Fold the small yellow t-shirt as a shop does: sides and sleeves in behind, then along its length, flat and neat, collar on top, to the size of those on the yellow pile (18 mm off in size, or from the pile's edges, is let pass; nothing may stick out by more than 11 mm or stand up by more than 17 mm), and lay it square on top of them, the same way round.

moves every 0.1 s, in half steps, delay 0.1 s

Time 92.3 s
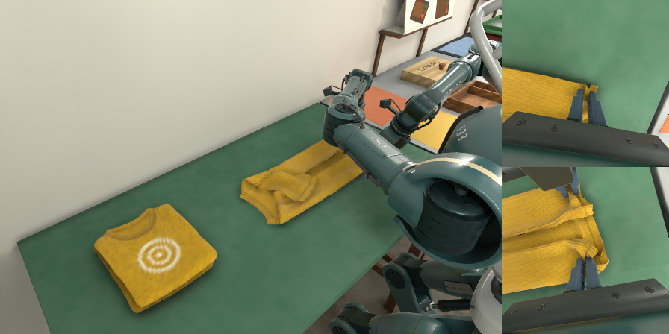C537 R594654469473591532576500565004e668588495 L571655494489598515576499565008e550597417

hold
hold
L500508500498500502497
R500508502500500498504
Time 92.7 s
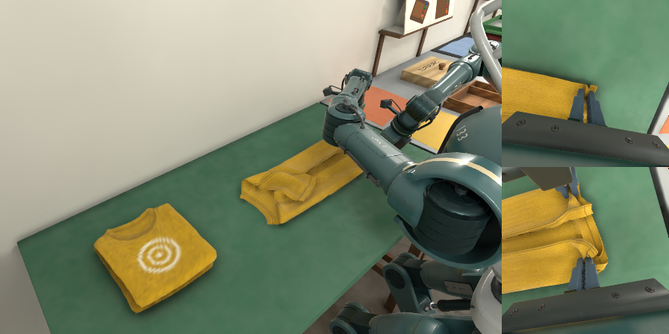C537 R594654469472590533576500565003e668588495 L571655494489598514576500565006e550597417

hold
hold
hold
L500508500500500498504
hold
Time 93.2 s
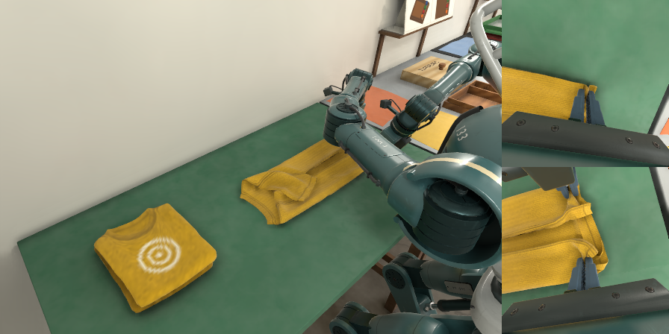C537 R594654469472590533576500565004e668588495 L571655494488598514576500565006e550597417

hold
R505508503498502498540
R507506507
R507506509
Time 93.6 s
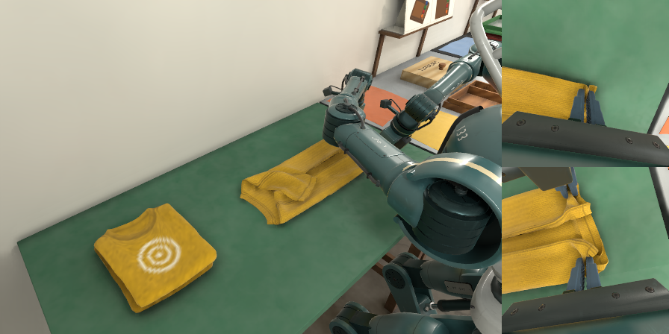C537 R594654470473591533577500564015e669588495 L571655494489598514576499565006e550597417

R507506507498500498500
R507506505
R507506505
R507506505
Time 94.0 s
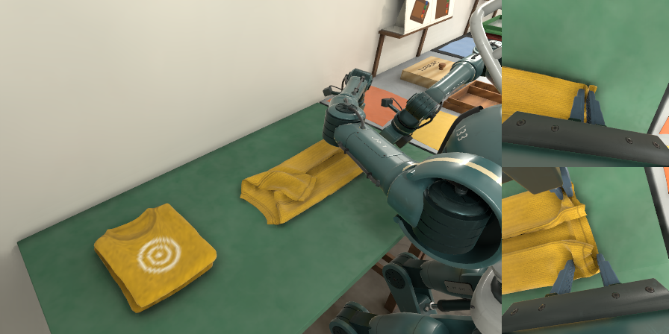C537 R596654471473591532577500564044e671588494 L571655494489598514576499565006e550597417

R507506507
R509506507
R509504507
R507502505
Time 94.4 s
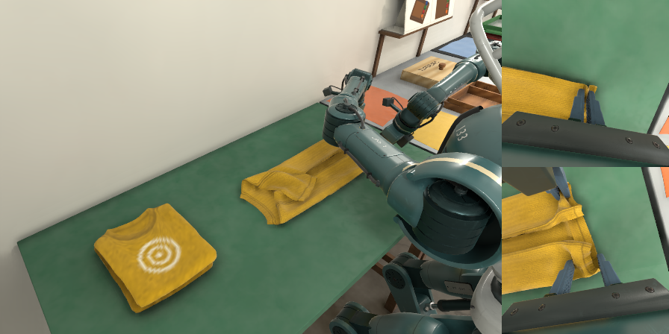C537 R597654472473591532577501564044e674589494 L571655494489598514576499565006e550597417

R504496501
R504488497
R505484495
R507488493
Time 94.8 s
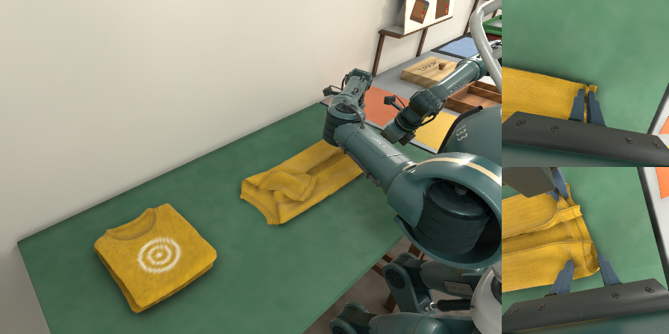C537 R598652472473591532577500564044e675588494 L571655494489598514576499565006e550597417

R509494491
R509500491
R507504493
hold
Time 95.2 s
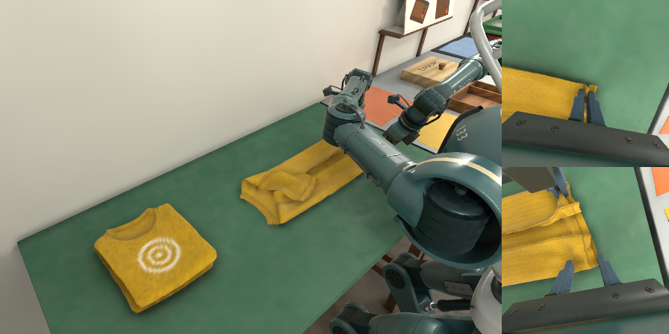C537 R600651470473591532577500564044e675587494 L571655494489598514576499565006e550597417

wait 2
R498500498
R495500497502500502500
R495500493502498502500
R493504493
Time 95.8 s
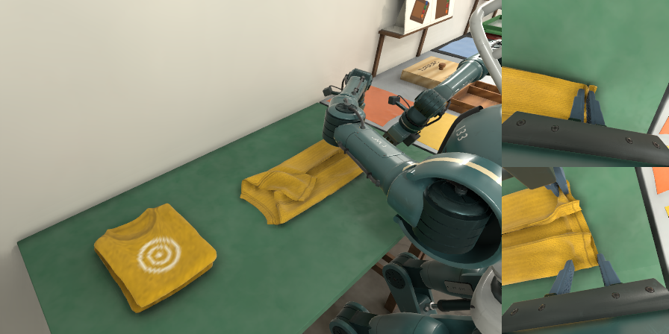C537 R599651469473591533577500564044e674588494 L571655494489598514576499565006e550597417

R493506495
R496508499
R500508500
R500508500
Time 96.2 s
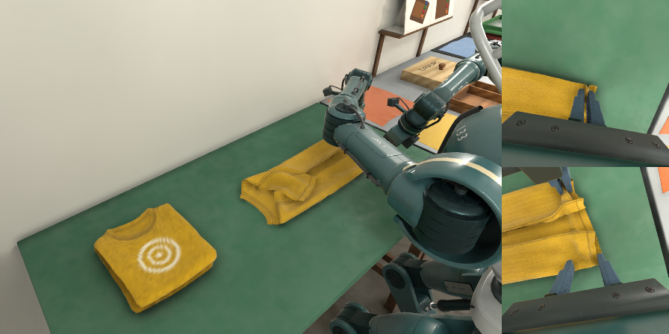C537 R598652468473591533576500565044e672588494 L571655494489598514576499565006e550597417

R500508500
R500508500
R500506500
R500506502
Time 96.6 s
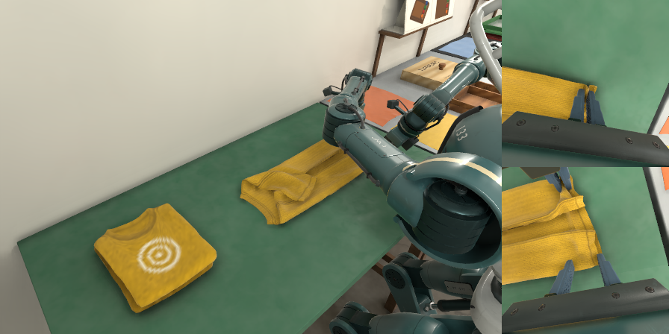C537 R598654468473591533576500565044e672589494 L571655494489598514576499565006e550597417

R500506502
hold
R500500500 L500500500
hold
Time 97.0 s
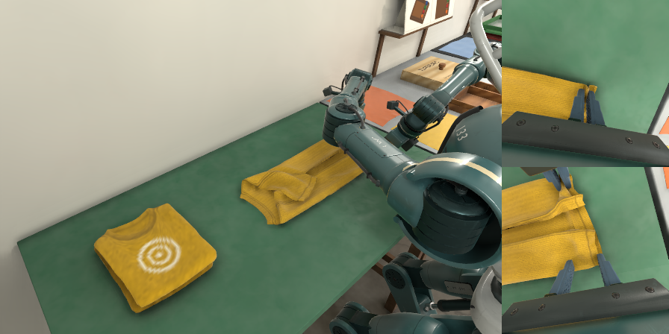C537 R598654468472590532576500565044e672589494 L571655494489598514576499565006e550596417

hold
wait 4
R498504502
hold
R498504502
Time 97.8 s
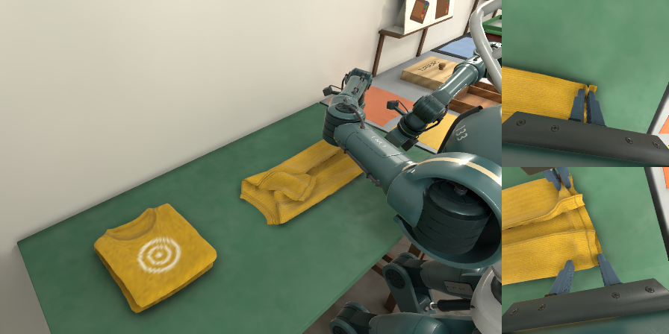C537 R598654468472590533576500565044e672590494 L571655494489598514576500565006e550596417

R500506502
hold
hold
R500506502
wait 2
R498506500500502500494
hold
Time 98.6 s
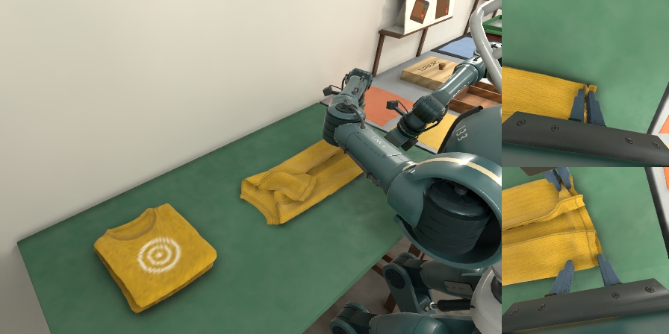C537 R598654468472590533576500565038e672590494 L571655494489598514576500565006e550596417

R495508497500500498494
R495508495
R495506495498500498494
R495508495
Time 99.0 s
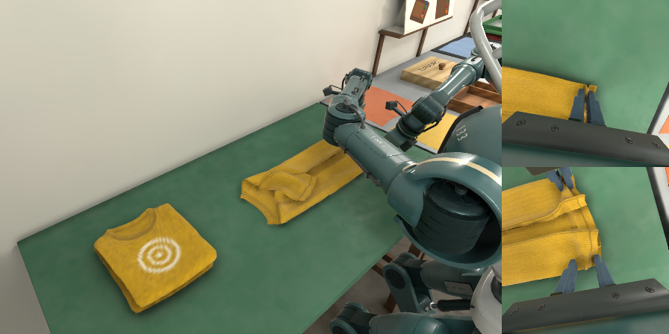C537 R597654467472590533576500565026e670590495 L571655494489598514576500565006e550596417

R495508497500500500494
R493506495
R495508495500500498494
R493508495
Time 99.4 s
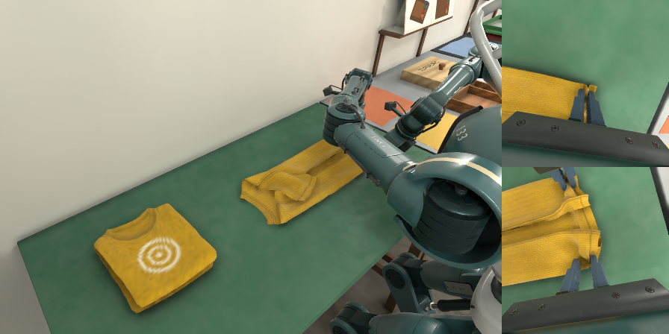C537 R596654466472590533576500565015e668590495 L571655494489598514576500565006e550596417

R495506497498500498495
R497508496498500500500
R500508498500500500497
hold
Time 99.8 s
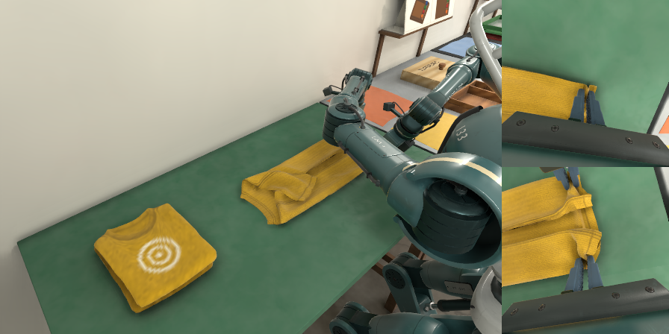C537 R595654466472590533576500565006e667590495 L571655494489598514576500565006e550596417

R502508500500500498497
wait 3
R500506500
R500504500498500498504 L498498500
R500500500 L498494500
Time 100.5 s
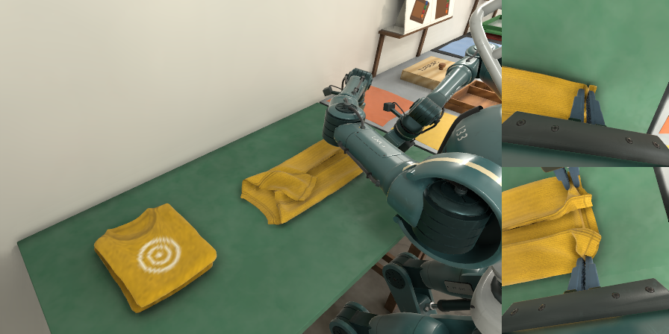C537 R595654466472590533576500565004e666590495 L571655494489598514576500565006e550596417

R500494498500500498500 L498490500
R497488496 L498486498
R495482497502500498500 L495482497502500498500
R495478497 L493478495
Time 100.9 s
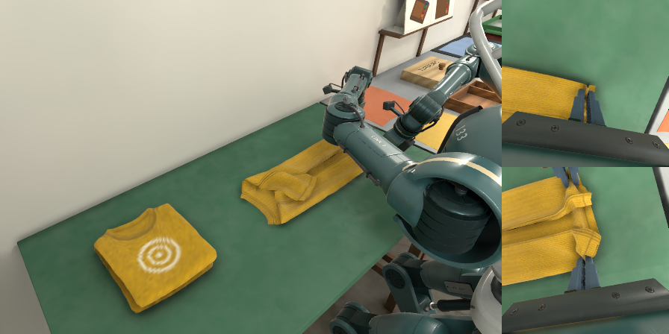C537 R595652465473591533576499565004e665588495 L571653494489598514576499565006e548595416

R493476495502500498500 L493474495502502498500
R493474493502500498500 L493472493502502498500
R491472493504500497500 L491470491503500495500
R489470492503500495500 L488468490
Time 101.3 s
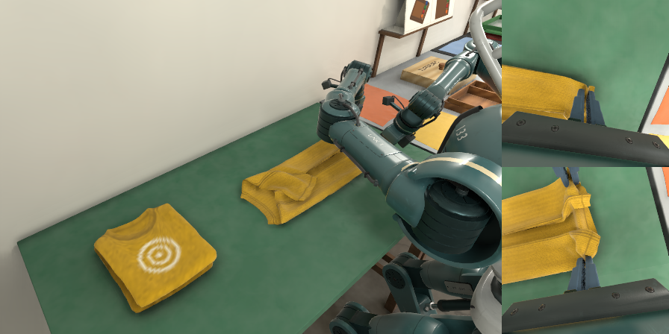C537 R593647464475591534576497565004e662585495 L569647492491598515576497564006e544592414

R486468490503502495500 L486466490502500498500
R484466490503502495500 L486464488503500495500
R484466486503500495500e469470495 L483464484503500495500
R481466485e468470491 L481464483503500495500
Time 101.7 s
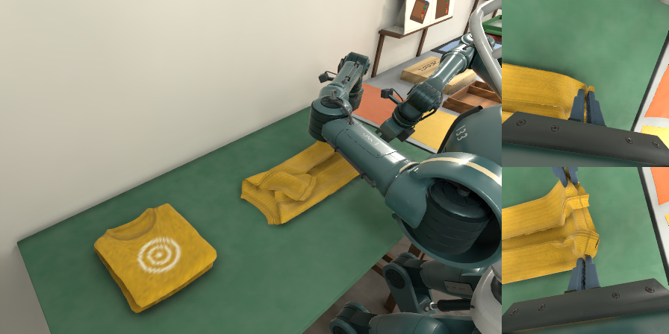C537 R590640462478591536576493564004e655580494 L566640490494598518576493565006e538589411

R479464485504500497500 L479464483503502495500
R479464483505500495500 L477464481503502495500
R477466481505500495500 L477464479503500495500e468478477
R475466480503500495500 L475464480503500495500
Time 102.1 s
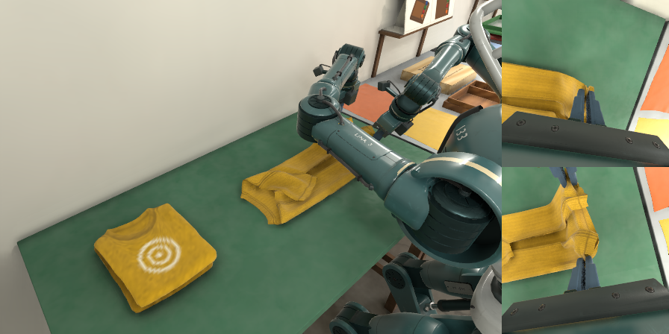C537 R586632458480590539576489564004e646574491 L562632486497598520576489564006e531586407

R474468478503500495500 L474466478503500495500
R472468478503500495500 L472466476503500495500
R472470478503500495500 L470468476503500495500
R470470476503500495500 L470470474503500495500
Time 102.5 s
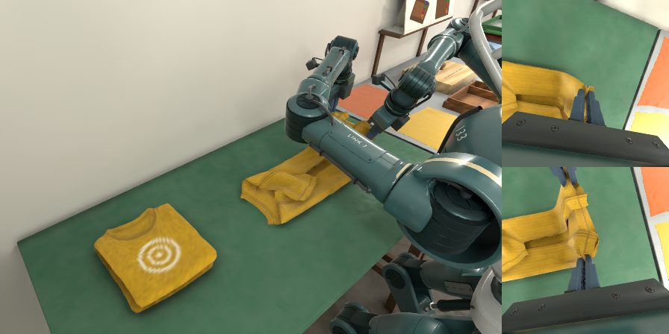C537 R580624453484590541575485564004e637569487 L555624481501597523575484564006e524583401

R470472474505500495500 L470472474503500495500
R470474474506500497500e459472470 L470472474503500495500
R472476474504500497500e467462467 L470474474503500495500
R470478476503500495500e470458464 L470476474
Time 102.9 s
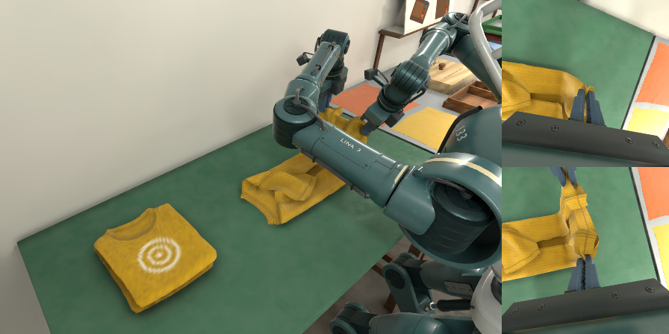C537 R573619447486589544575480563004e628563480 L549618475504597526575480563006e517582394

R470480476503500495500e468466462 L467480473504500497500
R470484476504500497500 L470482474503500495500
R472484476504500497500 L470484476503500495500
R474486478e474478466 L472486476
